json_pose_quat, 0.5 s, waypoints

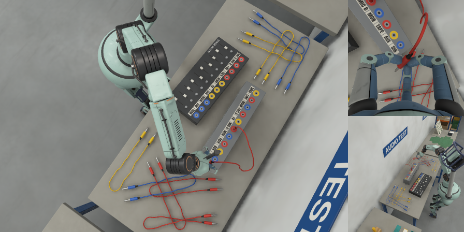R 540 -275 1047, 41 30 -86, 48 -87 -7, 8, tips 0 -17 131, 8 7 130, -5 7 131. Base. Camera 433 -377 2143, -11 17 -98, 84 54 0
{"arm": {"position": [0.540, -0.275, 1.047], "rotation": [0.099, -0.937, -0.230, -0.243], "gripper": 0.008, "thumb": [0.000, -0.017, 0.131], "index": [0.008, 0.007, 0.130], "middle": [-0.005, 0.007, 0.131]}, "base": [0.000, 0.000, 0.000]}

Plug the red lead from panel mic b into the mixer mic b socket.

{"arm": {"position": [0.516, -0.133, 1.096], "rotation": [0.183, -0.860, -0.284, -0.381], "gripper": 0.000, "thumb": [0.000, -0.001, 0.121], "index": [-0.003, -0.006, 0.117], "middle": [0.003, -0.009, 0.120]}}
